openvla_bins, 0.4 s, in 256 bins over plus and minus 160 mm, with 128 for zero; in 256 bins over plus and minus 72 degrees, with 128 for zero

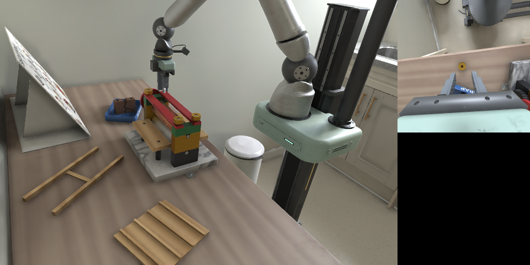R -139 -167 1106, -8 86 51, 47 48 -74, 38. Base. Camera 506, 8 -86 -50

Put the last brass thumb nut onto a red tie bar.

126 147 144 128 125 126 87 128 128 128
